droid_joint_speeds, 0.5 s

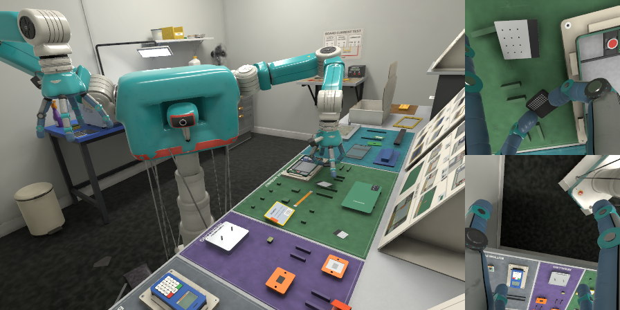R joints 145 80 -122 114 -52 83 137, 370 -296 288, 1 0 -100, 0 100 0, 126, tips 0 -73 123, 72 0 123, 0 72 123, -72 0 123. L joints 74 89 -84 115 -88 71 -73, 398 404 45, 1 1 -100, -43 -90 -2, 21, tips 0 17 111, 90 0 114, 0 -17 111, -86 0 116. Torso joints 422. Base. Camera 1071 -145 447, -88 29 -39, 34 94 -7

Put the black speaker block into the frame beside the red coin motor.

[0.00, 0.00, 0.00, 0.00, 0.00, 0.00, 0.00, 0.00, 0.000, 0.000, 0.000, 0.000, 0.000, 0.000, 0.000, 0.000, 0.000, 0.000, 0.000, 0.000, -0.04, -0.17, 0.02, 0.33, -0.20, 0.00, -0.48, 0.95, 0.000, 0.000, 0.000, 0.000, 0.000, 0.000, 0.000, 0.000, 0.000, 0.000, 0.000, 0.000, 0.000, 0.000, 0.000, 0.000]
